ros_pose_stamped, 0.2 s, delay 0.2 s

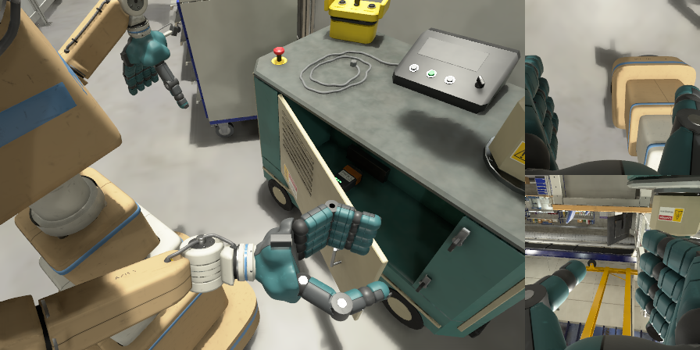R 240 -512 817, 62 -79 -3, 79 62 -1, 68, tips 0 -48 180, 43 46 183, 14 46 183, -14 46 183, -43 46 183. L 409 242 766, 0 0 -100, 0 -100 0, 156, tips 0 97 180, 43 -93 183, 14 -93 183, -14 -93 183, -43 -93 183. Camera -22 -551 1303, 48 45 -75, 62 -78 -7
right_pose: {position: {x: 0.2401, y: -0.5121, z: 0.8166}, orientation: {x: 0.312, y: 0.646, z: -0.307, w: 0.625}}
right_gripper: {position: 0.0685}
right_thumb: {thumb_x: 0.0000, thumb_y: -0.0485, thumb_z: 0.1804}
right_index: {index_x: 0.0427, index_y: 0.0458, index_z: 0.1834}
right_middle: {middle_x: 0.0142, middle_y: 0.0458, middle_z: 0.1834}
right_ring: {ring_x: -0.0142, ring_y: 0.0458, ring_z: 0.1834}
right_little: {little_x: -0.0427, little_y: 0.0458, little_z: 0.1834}
left_pose: {position: {x: 0.4093, y: 0.2420, z: 0.7657}, orientation: {x: -1.000, y: 0.000, z: 0.001, w: 0.001}}
left_gripper: {position: 0.1564}
left_thumb: {thumb_x: 0.0000, thumb_y: 0.0966, thumb_z: 0.1802}
left_index: {index_x: 0.0427, index_y: -0.0934, index_z: 0.1834}
left_middle: {middle_x: 0.0142, middle_y: -0.0934, middle_z: 0.1834}
left_ring: {ring_x: -0.0142, ring_y: -0.0934, ring_z: 0.1834}
left_little: {little_x: -0.0427, little_y: -0.0934, little_z: 0.1834}

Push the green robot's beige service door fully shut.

right_pose: {position: {x: 0.2385, y: -0.5127, z: 0.8169}, orientation: {x: 0.314, y: 0.634, z: -0.314, w: 0.633}}
right_gripper: {position: 0.0692}
right_thumb: {thumb_x: 0.0000, thumb_y: -0.0492, thumb_z: 0.1805}
right_index: {index_x: 0.0427, index_y: 0.0463, index_z: 0.1835}
right_middle: {middle_x: 0.0142, middle_y: 0.0463, middle_z: 0.1835}
right_ring: {ring_x: -0.0142, ring_y: 0.0463, ring_z: 0.1835}
right_little: {little_x: -0.0427, little_y: 0.0463, little_z: 0.1835}
left_pose: {position: {x: 0.4092, y: 0.2418, z: 0.7657}, orientation: {x: -1.000, y: 0.000, z: 0.000, w: 0.000}}
